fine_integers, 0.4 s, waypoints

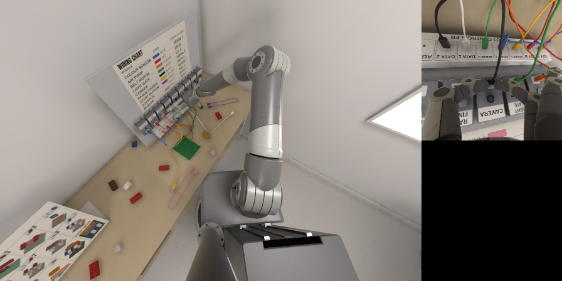R 695 316 186, 23 70 -68, -88 45 17, 10, tips 0 -19 156, 30 116 164, 0 15 161, -30 124 157. Base. Head -4 62. Camera 4 152 923, 47 -3 -88, -7 -100 0
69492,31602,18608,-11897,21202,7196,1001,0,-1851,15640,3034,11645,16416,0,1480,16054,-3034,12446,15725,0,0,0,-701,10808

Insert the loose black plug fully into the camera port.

69590,31509,18517,-11848,21144,7144,2257,0,-2518,15689,3034,11864,16275,0,2247,16032,-3034,12326,15850,-2,0,4,-680,10808
